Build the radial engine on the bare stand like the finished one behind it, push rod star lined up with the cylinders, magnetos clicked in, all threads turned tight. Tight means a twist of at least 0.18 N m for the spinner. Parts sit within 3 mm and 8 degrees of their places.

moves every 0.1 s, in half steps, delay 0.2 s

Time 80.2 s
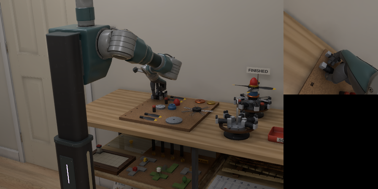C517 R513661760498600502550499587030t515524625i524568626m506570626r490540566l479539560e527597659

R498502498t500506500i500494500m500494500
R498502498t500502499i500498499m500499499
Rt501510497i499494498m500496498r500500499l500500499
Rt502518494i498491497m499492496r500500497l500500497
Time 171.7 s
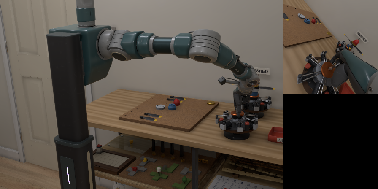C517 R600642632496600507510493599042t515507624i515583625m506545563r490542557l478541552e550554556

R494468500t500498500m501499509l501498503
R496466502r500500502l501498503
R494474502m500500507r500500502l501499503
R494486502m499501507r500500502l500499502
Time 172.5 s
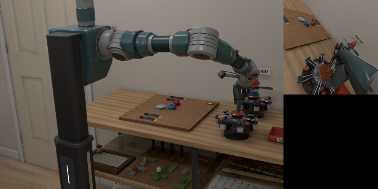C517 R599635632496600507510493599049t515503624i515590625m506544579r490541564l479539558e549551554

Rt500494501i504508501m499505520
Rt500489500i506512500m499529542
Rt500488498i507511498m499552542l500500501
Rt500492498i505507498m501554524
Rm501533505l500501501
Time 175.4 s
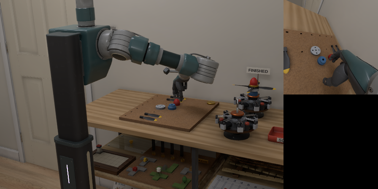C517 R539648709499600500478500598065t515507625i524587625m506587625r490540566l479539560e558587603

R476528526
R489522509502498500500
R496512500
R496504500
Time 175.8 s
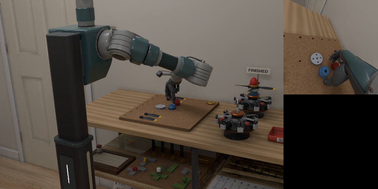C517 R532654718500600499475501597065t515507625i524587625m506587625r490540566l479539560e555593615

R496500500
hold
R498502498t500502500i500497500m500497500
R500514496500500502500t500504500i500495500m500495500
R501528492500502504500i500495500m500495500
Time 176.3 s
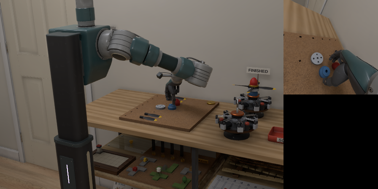C517 R532655718500600500475500597065t515507625i524587625m506587625r490540566l479539560e554594615

R498532494t500504500i500495500m500495500
R498528496t500504500i500495500m500495500
R496518500t500504500i500495500m500495500
R498512500t500504500i500495500m500495500
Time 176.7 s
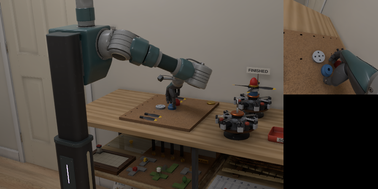C517 R532660717498600500476500597055t515511625i524582625m506581625r490540566l479539560e554596614

R498506500t500504500i500495500m500495500
Rt500504500i500495500m500495500
Rt500504500i500495500m500495500
Rt500499500i500495500m500501500
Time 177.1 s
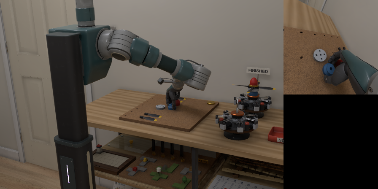C517 R532663717498600500476500597044t515516625i524575625m506575625r490540566l479539560e553597615

Ri500498500m500501500
Rt500508499i500498499m500497499l500500499
Rt501516498i499496499m500493499r500500497l500500497
R498488498t501520496i499493498m500491497
R498472496t501513498i499494499m500494498r500500497l501500497
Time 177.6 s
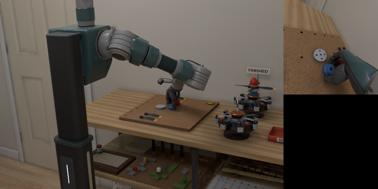C517 R532663717498600500476500597041t515516625i524571625m506573625r490540566l479539560e553597615

R507454486t500511498r500500497l501501498
R520442471500504500500l501501498
R540436447500506500500r500501497l500500498
R554438428500508500500e526448424
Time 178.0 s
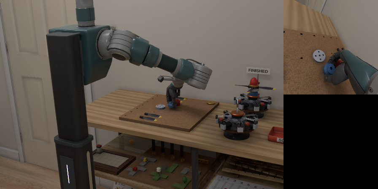C517 R533660716498600500476500597039t516518624i524571625m506573625r490540562l479539556e554595613

R567446413500510498500t501513498r500501497l500500498e523440411
R571450407500512498500t501515497i499493498m500493498l500501498
R572454403500512500500t501513498i499494499r500501498l500501498
R572456401500512500500t500512498i500495499m500494499l500501498
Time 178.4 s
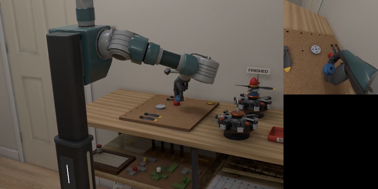C517 R544646702499600500481499598039t515518624i524571625m506573625r490541559l478540554e559585598

R574458401498512500500r500501499
R574456403498512500500r500501499
R574456403498512500500
R574456403500514498500
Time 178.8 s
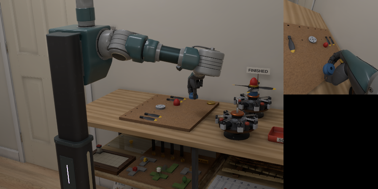C517 R559637682499600501490499599039t515518624i524571625m506573625r490542557l478541551e559573578

R574456403500514498500
R574456403498512498500
R572456401498512500500
R572458403498510500500
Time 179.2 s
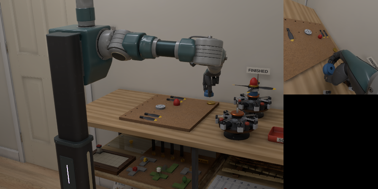C517 R573630665500600501498499600039t515518624i524571625m506573625r490542556l478541551e554560563

R565462409500510500500
R558468420500508500500
R549480434
R538494449498504500500
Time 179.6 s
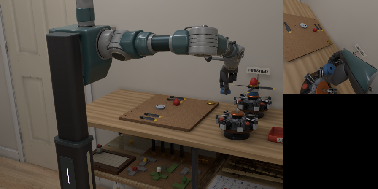C517 R590621643500600500507500600039t515518624i524571625m506573625r490542556l478541551e548549553

R520506469t502511498i499494499m500493498r500501500
R507514486
R498510498
hold
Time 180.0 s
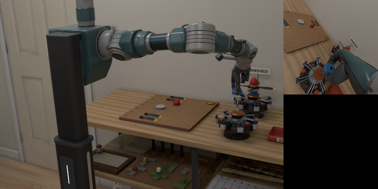C517 R599619632500600500510500600039t515518624i524571625m507573625r490542556l478541551e546547551

hold
hold
R498506498502500500500
R498512496504500502500t499512498i499495499
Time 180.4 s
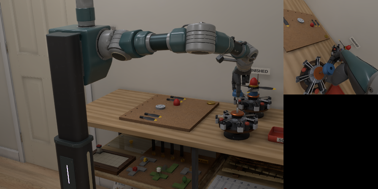C517 R599620632500600500510500600039t517518624i524571625m507572625r490543556l478541551e546547551

R498512498
R498510500
R496508500
R496508500
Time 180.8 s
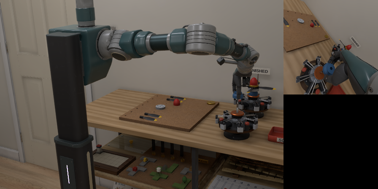C517 R600623632499600501510499599039t516518624i524571625m507572625r490543556l478541551e547548551

R496506500
R496506500
hold
hold
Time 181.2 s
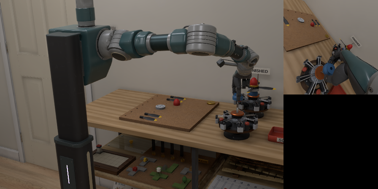C517 R600625632499600501510499599039t516518624i524571625m507572625r490543556l478541551e547548552

hold
R496506500
R496524500
R496540500
R496544500
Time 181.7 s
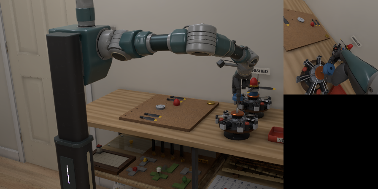C517 R599625632499600501510499599039t516518624i524571625m507572625r490543556l478541551e547549552

R496542502
R496542500
R496536500
R494522500
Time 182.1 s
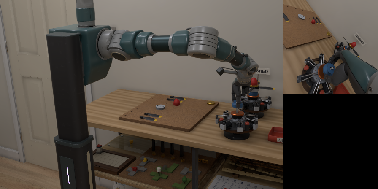C517 R599634632498600501510499599039t515518624i524571625m507572625r490543556l478541551e549551554

R496510500
R496504500
R496502500
R496500500
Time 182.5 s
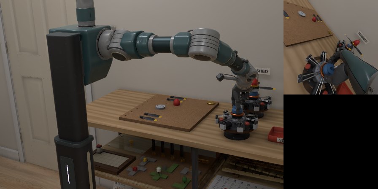C517 R599640632499600501510499599039t515518624i524571625m507572625r490543556l478541551e550553555

hold
hold
Rt500506499i500497499m500497499
R496496500t501500500i500499500m500499500
Rt500499500i500501500m500501500
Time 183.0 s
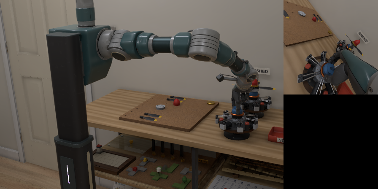C517 R599640632499600501510499599039t515518624i524571625m507573625r490543556l478541551e550553555

Rt500499500i500502500m500502500
Rt500498500i500503500m500502500
Rt500497500i500503500m500503500
Rt500495500i500508500m500507500r500499502l500500502
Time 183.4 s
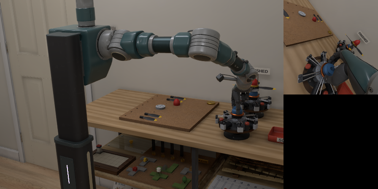C517 R599640632499600501510499599042t515516624i524572625m507574625r490543556l478541551e550553555

Rt500497500m500506500r500498506l500499503
Rr500499505l501498506
Rt501500500
R496496500t501495500i500506500m500505500r500500502l500500503
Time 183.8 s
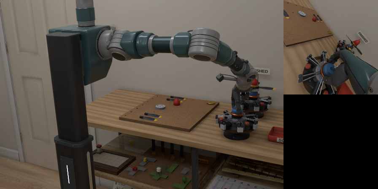C517 R599640632499600501510499599054t514512624i524580625m507581626r490541560l478541553e550553555

R496494500r500500502l500500502
R498486500
R498476500t500499500r500500502
R492458505l501500501
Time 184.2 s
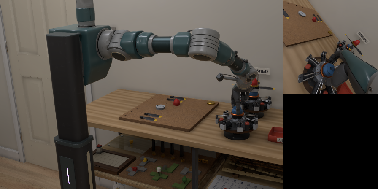C517 R599639632499600501510499599063t515508624i524586625m507586626r490541563l478540558e550553555

R485440515
R463440539r500499501
R439454566
R419484586r500499501
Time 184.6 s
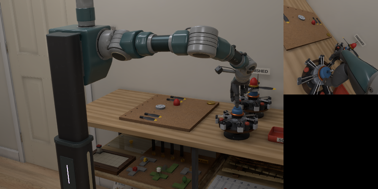C517 R598630634499600501510499599064t515507624i524586625m507586625r490541565l479539559e548550553

R413508594
R410524595
R410528595
R410530595500500500500
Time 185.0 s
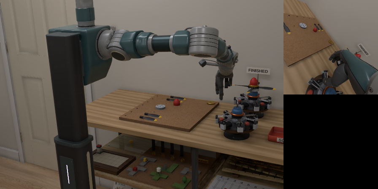C517 R582628651499600501510499600064t515507624i524586625m507586625r490540566l479539559e550551555

R410530595
R410530595
R411530593
R411530593e516574581
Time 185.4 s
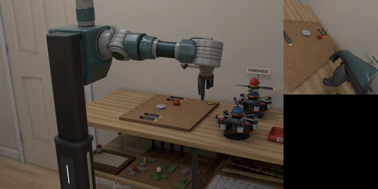C517 R564634670499600500510500600064t515507624i524586625m507586625r490540566l479539559e555563565

R411530593500500498500
R411528593
R411530593
R411530593
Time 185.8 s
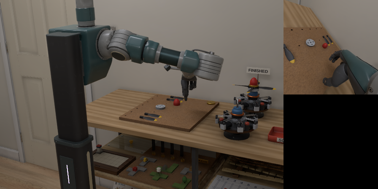C517 R546641689499600500510500600064t515507624i524586625m507586625r490540566l479539559e559579582

R411530591
R417528586e472552598
R426528577
R439530562500500498500
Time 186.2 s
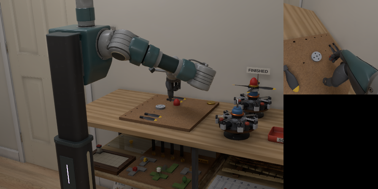C517 R528647709499600500510500600064t515507624i524586625m507586625r490540566l479539559e555594603

R452532545
R472528526
R487524509
R496516500
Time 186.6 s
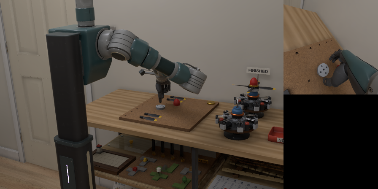C517 R517653721500600500510500600064t515507624i524586625m507586625r490540566l479539559e549602619

hold
hold
hold
R500514500500500504500
R502528498502500506500
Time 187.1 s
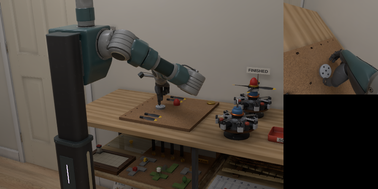C517 R517656721500600500510500600064t515507624i524586625m507586625r490540566l479539559e547604620

R500532498
R498524498
R496516500
R498508500
